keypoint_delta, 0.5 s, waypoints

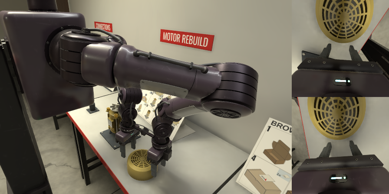R 64 581 528, 0 100 0, 60 0 80, 59. L -70 581 630, -1 100 0, -59 0 -81, 60. Base. Camera 635, 1 43 90, 100 -2 0

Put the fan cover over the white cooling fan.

R490529506500500501500500501 L508529494502500499502500499 B500500500
